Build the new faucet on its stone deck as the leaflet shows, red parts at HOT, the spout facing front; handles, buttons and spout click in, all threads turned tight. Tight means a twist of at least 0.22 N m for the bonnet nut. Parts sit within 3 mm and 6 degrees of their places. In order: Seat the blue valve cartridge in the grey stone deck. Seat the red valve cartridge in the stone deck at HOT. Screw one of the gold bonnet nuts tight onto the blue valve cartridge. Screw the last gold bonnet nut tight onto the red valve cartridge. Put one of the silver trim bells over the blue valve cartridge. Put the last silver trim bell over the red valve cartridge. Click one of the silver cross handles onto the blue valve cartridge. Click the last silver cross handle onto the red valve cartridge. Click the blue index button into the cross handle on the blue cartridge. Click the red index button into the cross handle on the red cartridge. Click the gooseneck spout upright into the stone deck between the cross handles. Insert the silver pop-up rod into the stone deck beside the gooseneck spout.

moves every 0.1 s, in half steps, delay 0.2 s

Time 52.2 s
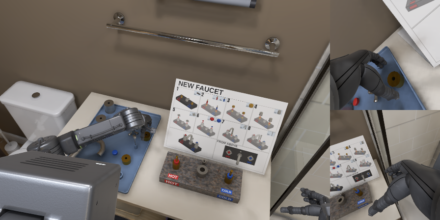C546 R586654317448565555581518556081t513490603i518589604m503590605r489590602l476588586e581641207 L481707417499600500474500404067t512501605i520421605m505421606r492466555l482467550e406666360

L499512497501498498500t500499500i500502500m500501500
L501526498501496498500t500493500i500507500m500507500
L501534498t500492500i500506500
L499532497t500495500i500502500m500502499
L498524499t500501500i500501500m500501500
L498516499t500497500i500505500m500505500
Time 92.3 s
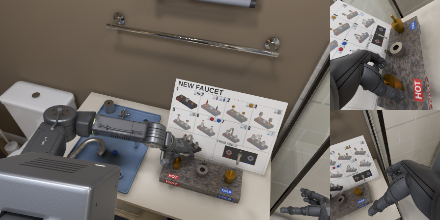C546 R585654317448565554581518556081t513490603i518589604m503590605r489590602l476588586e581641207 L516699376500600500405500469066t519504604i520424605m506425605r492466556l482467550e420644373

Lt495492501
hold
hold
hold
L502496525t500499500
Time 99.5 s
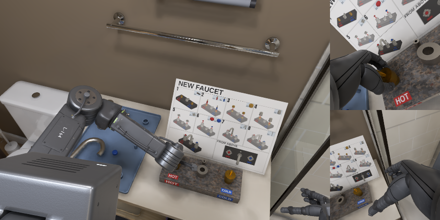C546 R586654317448565555581518556081t513490603i518589604m503590605r489590602l476588586e581641207 L513700374500600500478500402030t513482604i520440605m505439605r492466554l482467548e441626374

L496498500r500500498l500500498
Lr500500498l500500498
Lr500500498
Lt503466487i497517495r500500498l500500498
L496498500500508500500r500499498
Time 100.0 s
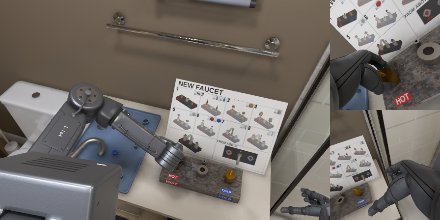C546 R586654317448565555581518556081t513490603i518589604m503590605r489590602l476588586e581641207 L513700375500600500479500402029t513483604i521441605m505440605r492466551l482467545e442623374

L497498501500522500500t504464485i497518494m500518493l500499499
L497498501500538500500t504461482i497520493m500520492
L497498501500546500500r500499499e467486505
L498498499500550500500l500499499
L498498499500550500500m499519492
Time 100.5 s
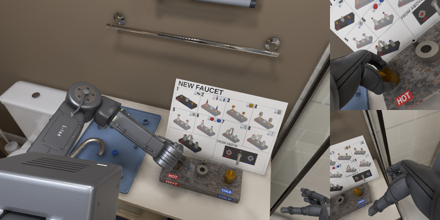C546 R586654317448565555581518556081t513490603i518589604m503590605r489590602l476588586e581641207 L513700375500600500469500405029t514483604i520441605m505440605r492466548l482466543e440623375

L498498499501550498500
L498498499501550498500t497461482r499499499e471484502
L498498499501550498500
L498498499500550500500
L498498499500550500500t494462483
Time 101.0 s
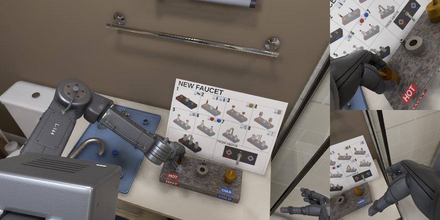C546 R586654317448565555581518556081t513490603i518589604m503590605r489590602l476588586e581641207 L513700375500600500438500421028t519482604i519441605m503442605r492465547l482465542e433620375

L498498499500552500500e471498500
L498498499500546500500t492462483i499521493
L498498499500536500500e478504501
L497498501500526500500t489462482
L497498501498520499500
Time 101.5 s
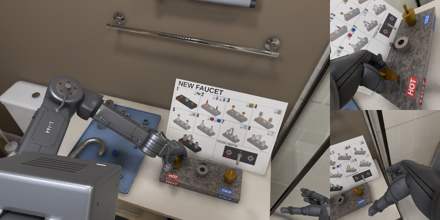C546 R586654317448565555581518556081t513490603i518589604m503590605r489590602l476588586e581641207 L513700374500600500415500447027t521481604i518441605m503442605r491464547l482465542e428618376

L497498501500518500500
L497498503500518500500t488462482i498518494m502518492
L497498503500518500500e491498500
L497498503500518500500
L495498502500518500500e491506500
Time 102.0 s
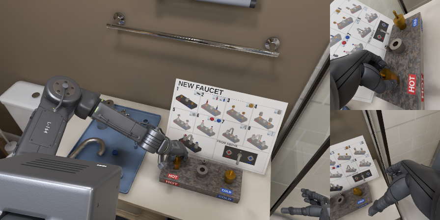C546 R586654317448565555581518556081t513490603i518589604m503590605r489590602l476588586e581641207 L513700374500600500408500461026t520481604i519443605m503442605r491464547l482465542e427618376

L495498506500518500500
L494498508500518500500e494502499
L494498508500518500500e494496499
L494498508500514500500e496502500
Le500498500
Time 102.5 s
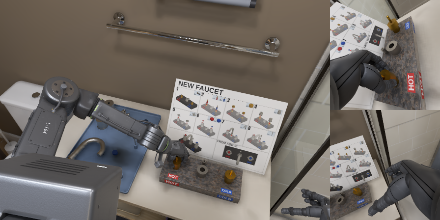C546 R586654316448565555581518556081t513490603i518589604m503590605r489590602l476588586e581641207 L513700373500600500404500472024t520480604i519444605m505441605r491464547l482465542e425619376

hold
hold
Lt488465482i499515494
hold
L497500503500500500500i499513496
